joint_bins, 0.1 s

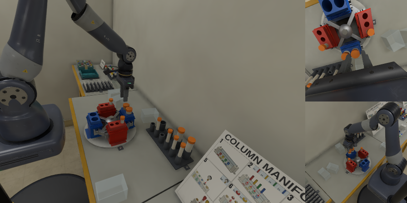R joints -6 29 98 1 52 6, 459 45 977, 1 1 -100, 0 100 1, 33. Torso joints 540. Base. Camera 195 -583 1363, 50 70 -50, 85 -50 15

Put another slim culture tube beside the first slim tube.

136 135 119 128 131 120 77 128 128 128 128
